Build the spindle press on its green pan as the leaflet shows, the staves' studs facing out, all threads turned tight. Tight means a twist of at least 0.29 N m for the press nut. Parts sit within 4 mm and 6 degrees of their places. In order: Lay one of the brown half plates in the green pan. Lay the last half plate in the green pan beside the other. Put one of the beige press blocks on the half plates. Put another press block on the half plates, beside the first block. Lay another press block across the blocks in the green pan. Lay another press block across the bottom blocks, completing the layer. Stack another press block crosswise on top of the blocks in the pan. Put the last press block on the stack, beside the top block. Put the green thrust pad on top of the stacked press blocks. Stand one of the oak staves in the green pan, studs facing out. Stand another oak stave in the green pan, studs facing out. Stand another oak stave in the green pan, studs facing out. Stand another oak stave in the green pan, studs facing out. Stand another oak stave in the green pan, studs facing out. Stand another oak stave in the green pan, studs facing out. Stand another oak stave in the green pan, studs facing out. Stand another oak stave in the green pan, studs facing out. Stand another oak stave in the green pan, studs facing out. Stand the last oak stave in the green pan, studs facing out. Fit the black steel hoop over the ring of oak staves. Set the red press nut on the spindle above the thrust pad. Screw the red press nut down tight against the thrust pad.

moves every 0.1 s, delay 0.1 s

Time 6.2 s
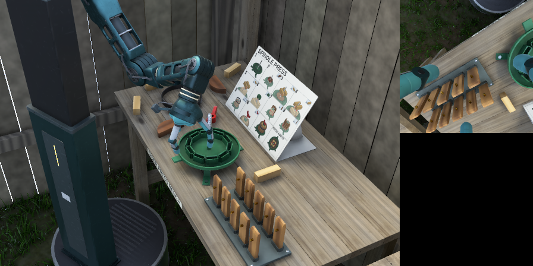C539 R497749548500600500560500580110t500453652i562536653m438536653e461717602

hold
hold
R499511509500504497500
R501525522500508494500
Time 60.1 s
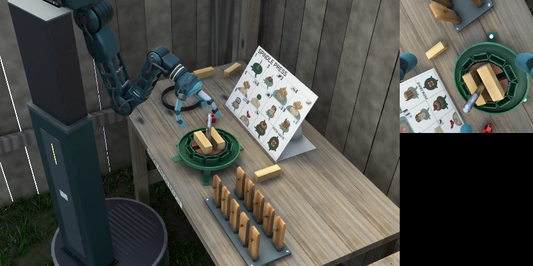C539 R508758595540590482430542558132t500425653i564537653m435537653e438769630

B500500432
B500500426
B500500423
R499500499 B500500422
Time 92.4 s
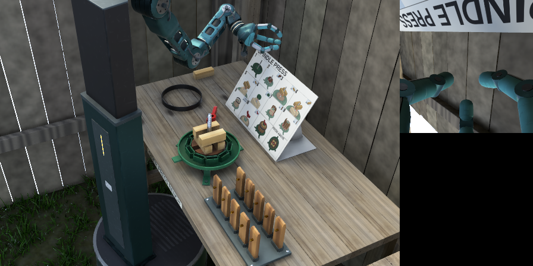C539 R586741698595514473530461587037t500473652i523514653m477513653e496748680

R521489535464486533500
R518489534466485534500
R515488533468484536500
R513487532469482537500
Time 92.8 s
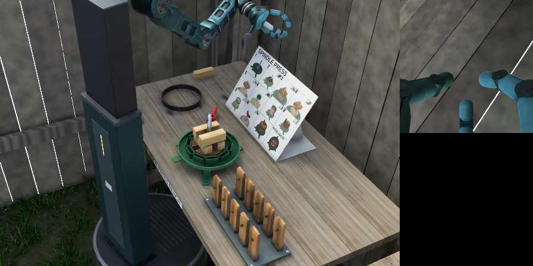C539 R594737713585547477514523596037t500473652i523514653m477514653e506735693

R510485531471480536500
R508484528472478535500
R506483525473475533500
R505484522475474531500
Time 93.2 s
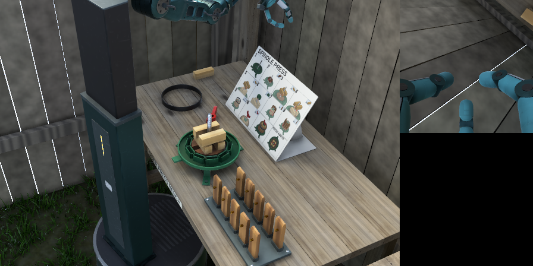C539 R598731726560575471465557575037t500473652i523514653m477514653e515713704

R503488518480476525500
R502492514485480519500
R501497508491488511500
R501499503
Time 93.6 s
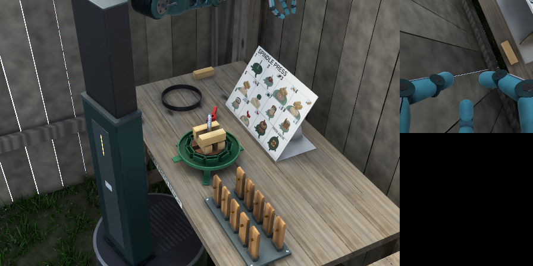C539 R599727733543583465427555541037t500473652i523514653m477514653e519697709

hold
hold
hold
R500503500
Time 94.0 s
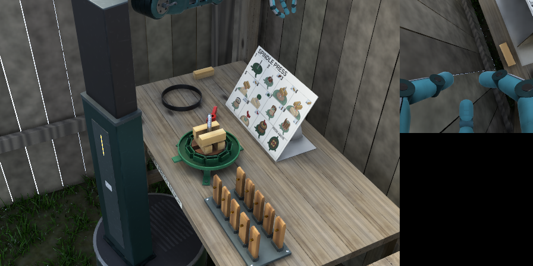C539 R599727733543584465426554539037t500473652i523514653m477514653e519694709

R500507500e500508500
R500513500e500515500
R500517500e500520500
R500521500e500522500
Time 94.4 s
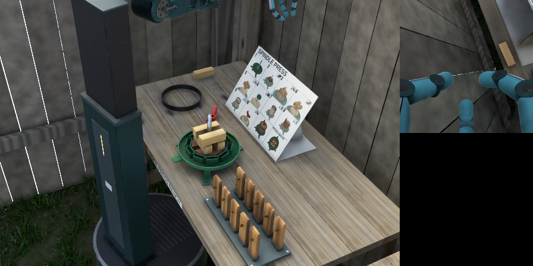C539 R599731733543584465426554539037t500473652i523514653m477514653e519698709

R500526500e500524500
R500530500e500525500
R500526500e500524500
R500523500e500523500
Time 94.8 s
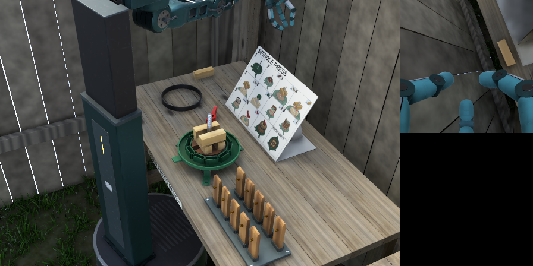C539 R599743733543584465426554539037t500473652i523514653m477514653e519708709

R500522500e500523500
R500522500e500523500
R500523500e500523500
R500523500e500523500
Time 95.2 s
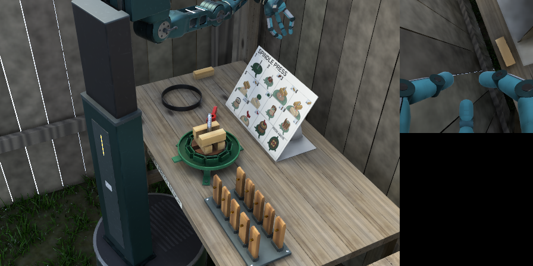C539 R599752733543584465426554539037t500473652i523514653m477514653e519718709

R500523500e500523500
R500522500e500523500
R500523500e500523500
R500522500e500523500
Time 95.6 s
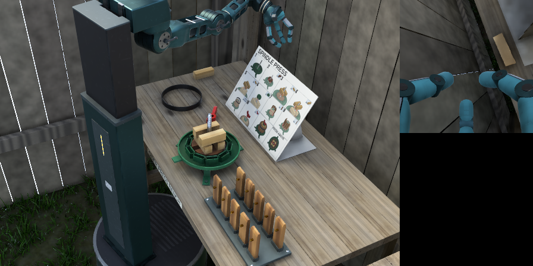C539 R599762733543584465426554539037t500473652i523514653m477514653e519728709

R500523500e500523500
R500522500e500523500
R500523500e500523500
R500523500e500523500
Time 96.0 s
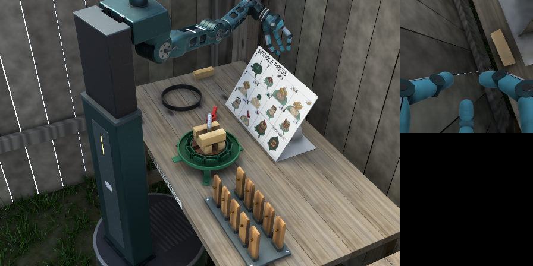C539 R599772733543584465426554539037t500473652i523514653m477514653e519738709

R500521500e500523500
R500517500e500522500
R500511500e500516500
R500506500
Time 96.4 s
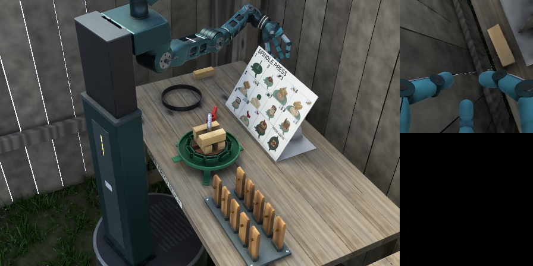C539 R599781733543584465426554539037t500473652i523514653m477514653e519747709

hold
hold
hold
hold
hold
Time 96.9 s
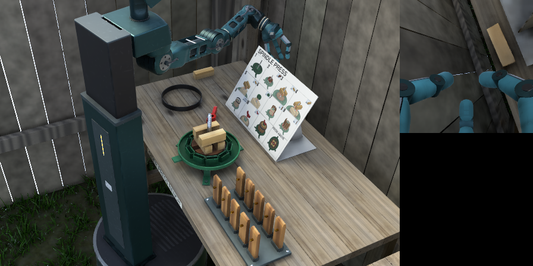C539 R599781733543584465426554539037t500473652i523514653m477514653e520749709

R497515496499500501500
R494532491498500502500
R490547487498500502500
R488553485498500502500
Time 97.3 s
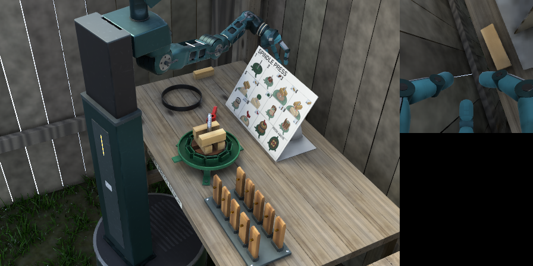C539 R597790731541584464425554539037t500473652i523514653m477514653e519755708

R489546486
R492531490499500500500
R495515495
R498505499
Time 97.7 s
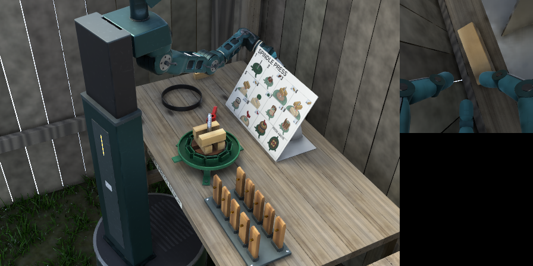C539 R593807725540583462424553537037t500473652i523514653m477514653e515770703

hold
hold
Ri506503500
hold
Ri506504500
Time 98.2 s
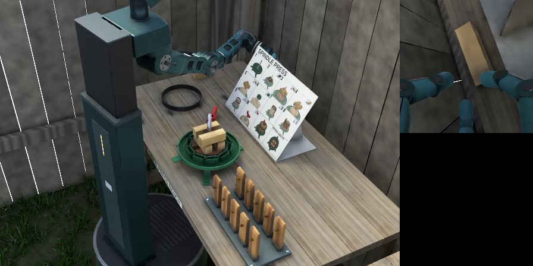C539 R593808725540583462424553537039t500473652i526515653m477514653e514771703

Ri507504500
Ri507504500
Ri507504500
Ri507504500
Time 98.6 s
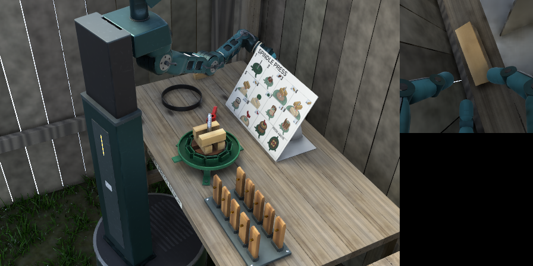C539 R593808726540583462424553537045t500473652i534519653m477514653e514771703

hold
hold
Ri502501500
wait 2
R502509497
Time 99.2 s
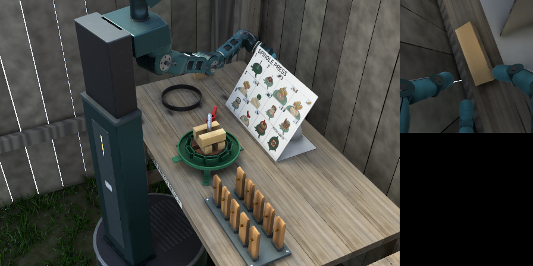C539 R593808726540583462424553537050t500473652i540523653m477514653e514771703

R503518494
R504522492
R504520492500501500500
R503516494
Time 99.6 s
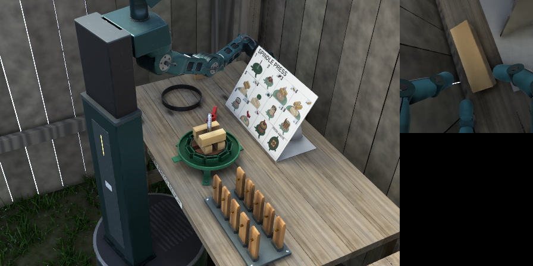C539 R594814724540583462424553537050t500473652i540523653m477514653e515773702

R502511496
R501506498
hold
hold
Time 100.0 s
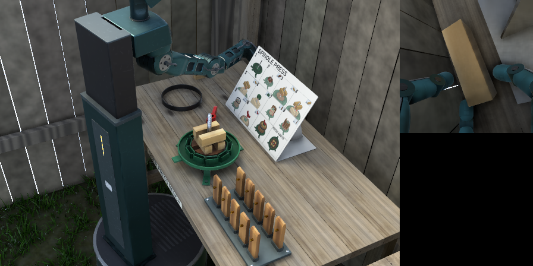C539 R595819721540583462424553538050t500473652i540523653m477514653e515773701

Rt500506501i492496500m504497501
Rt500505502i493496501
Rt500505502
Rt500507500i493496500m504497501
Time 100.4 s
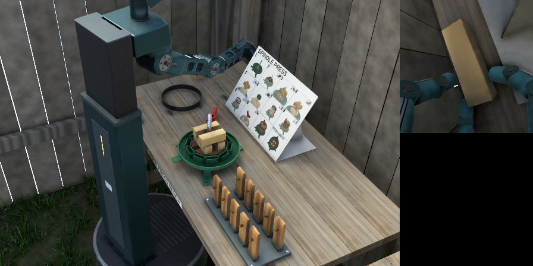C539 R595819722540583462424553538041t500477654i534520653m480512653e515773701

Rt500509499i493496500m505497501
Rt500508498i492496499m505497499
Rt500509498i492495499m507496498
Rt500511497i491495498m508495497
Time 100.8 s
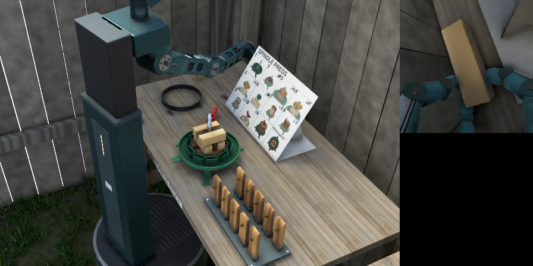C539 R595819722540583462424553538030t500484653i531518654m484509654e515773701

Rt500511497
Rt500511496m507496498
Rt500509495m507496497
Rt500506495m507496497
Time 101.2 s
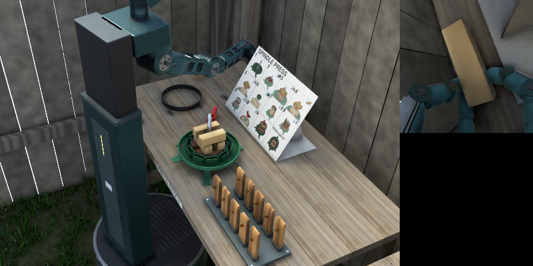C539 R595819722540583462425553538023t500491653i532519654m489506653e516772701

R500499500
R501493500
R500487501
R493486506499498498500
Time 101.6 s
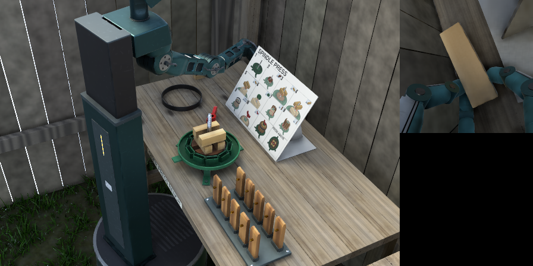C539 R595817722540583462424553538020t500492650i533519655m492505652e515773701

R484489515498496497500
R471492527497494497500
R460491537498493498500
R451490540500491501500
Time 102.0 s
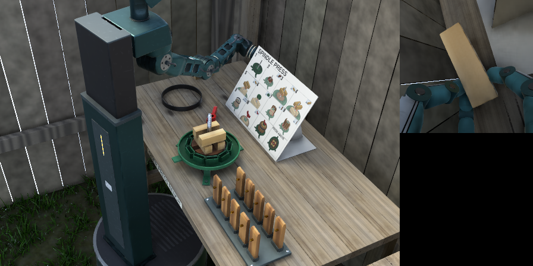C539 R586812730545581463424557532020t500492650i533519655m492505652e510776703

R449488539501491503500
R450489535501491503500
R455490530501492502500
R465492523501493501500
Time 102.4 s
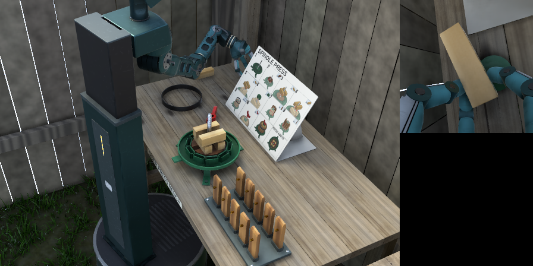C539 R565808746547583470419554522020t500492650i533519655m492505652e497780708

R476494516501495501500
R488497508500497501500
hold
hold
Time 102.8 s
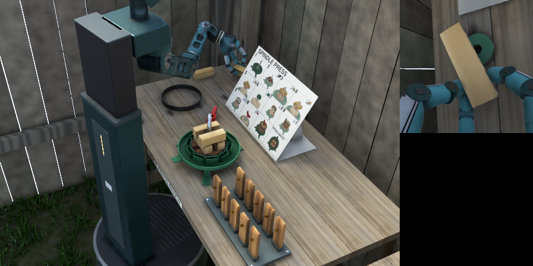C539 R556806752548583473417553517020t500492650i533519655m492505652e491781710

hold
R500498500
R500493500e500493500
R500487500e500486500
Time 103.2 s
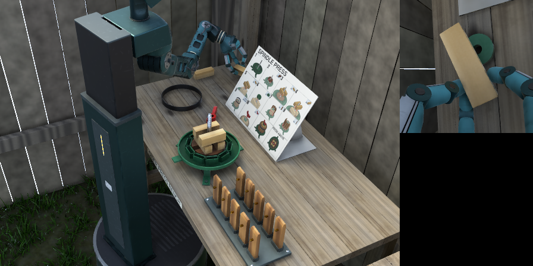C539 R556805752548584473417553517020t500492650i533519655m492505652e491780710

R500480500e500481500
R500475499e500479500
R500473499e500478500
R500477500e500478500
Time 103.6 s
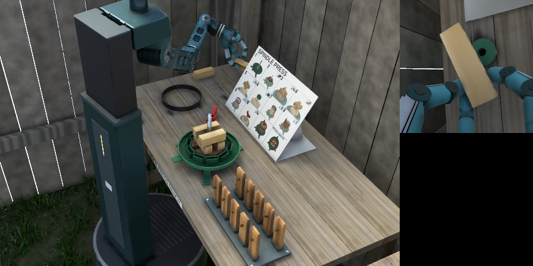C539 R556796752548584474417553517020t500492650i533519655m492505652e491773710

R500480500e500479500
R500480500e500479500
R500478500e500479500
R500480500e500480500
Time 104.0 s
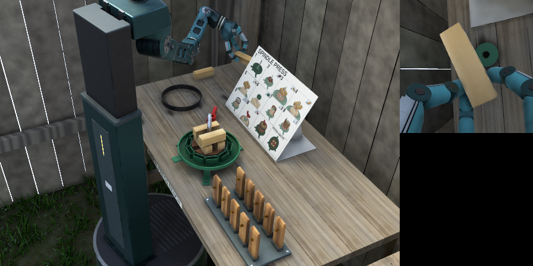C539 R556787752548584473417553517020t500492650i533519655m492505652e491764710

R500481500e500480500
R500480500e500480500
R500480500e500480500
R500480500e500480500
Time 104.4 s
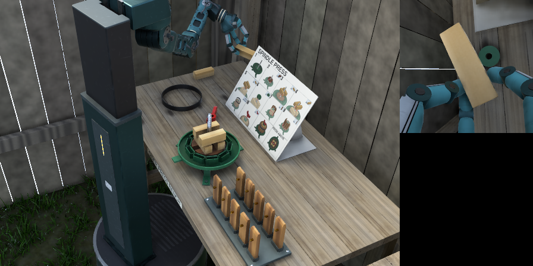C539 R556778752548584473417553517020t500492650i533519655m492505652e491755710

R499481499e500480500
R499484499e499481499
R500491500e500487499
hold
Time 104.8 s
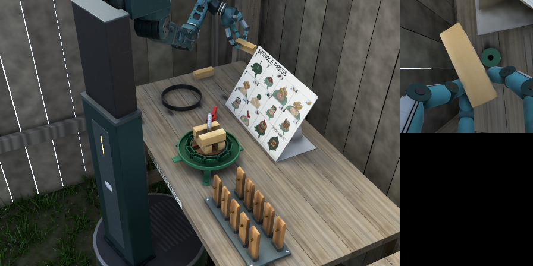C539 R556771752548584473417553517020t500492650i533519655m492505652e491747710

hold
hold
hold
hold
B496500500
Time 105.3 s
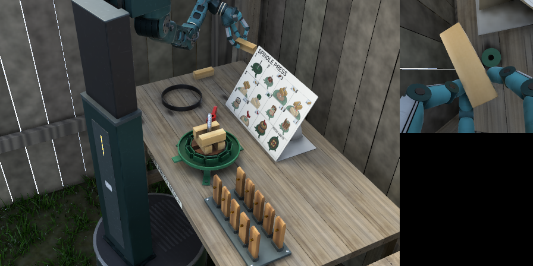C539 R556771752548584473417553517020t500492650i533519655m492505652e491746710

B483500500
B469500501
B462500501
B468500501
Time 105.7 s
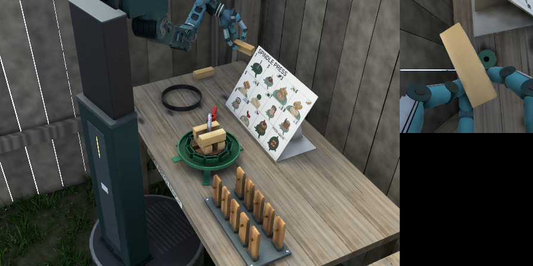C539 R552772749548584473417553516020t500492650i533519655m492505652e486745706

B482500500
hold
hold
hold
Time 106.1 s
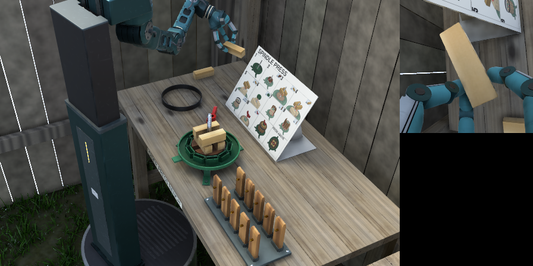C539 R543770741549583474417554517020t500492650i533519655m492505652e479746700

hold
hold
hold
hold
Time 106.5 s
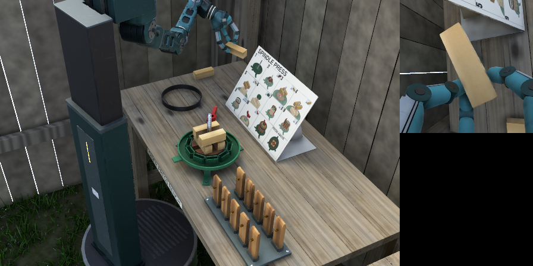C539 R544771742548583474417553517020t500492650i533519655m492505652e479745700

hold
R499502487499503500500
R494501470498505501500
R492502453496508501500
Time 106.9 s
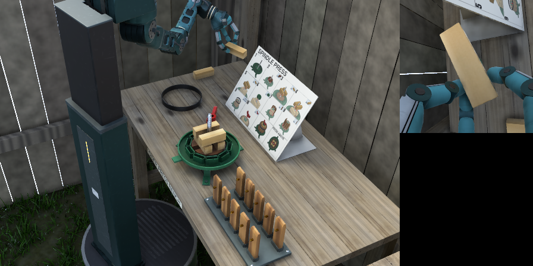C539 R544771741548583472417553518020t500492650i533519655m492505652e479747699

R492504442496509502500
R493507436496510502500
R493507434496509503500
R492506434496509503500
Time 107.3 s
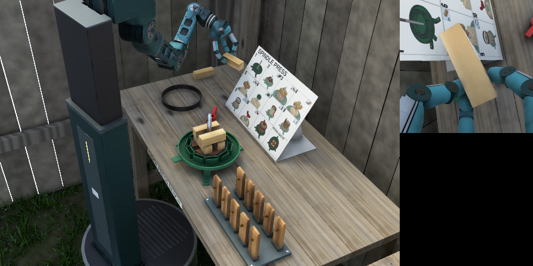C539 R541773717542583463418552525020t500492650i533519655m492505652e478759687

R491505434497508502500
R491505433497508502500
R491504433497507502500
R490504434497507502500
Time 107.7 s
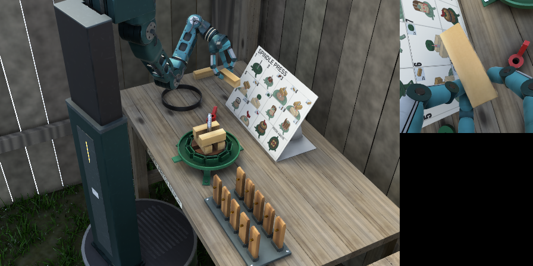C539 R537776689534583456420550533020t500492650i533519655m492505652e475771671

R489504434497507502500
R488503434497506502500
R487502435497506501500
R486501436497505501500
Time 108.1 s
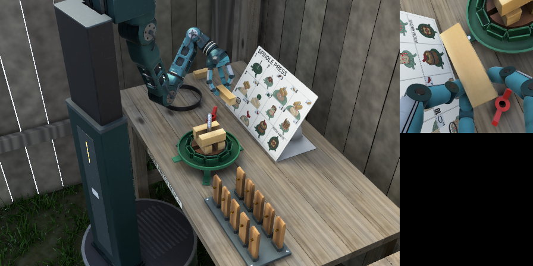C539 R532777660527583451422549539020t500492650i533519655m492505652e470778654

R486501439496505501500
R487500449
R489500461498502500500
R492500473499502500500
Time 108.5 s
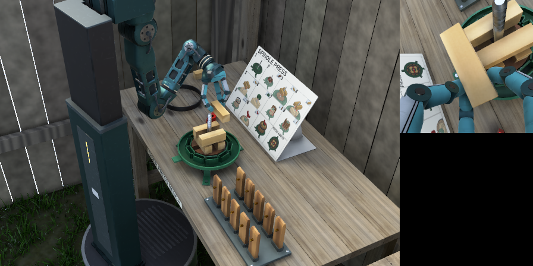C539 R526778635523581446424549542020t500492650i533519655m492505652e461781640

R495500482500501499500
R497503490501500499500
R498506495502500499500
R499505498
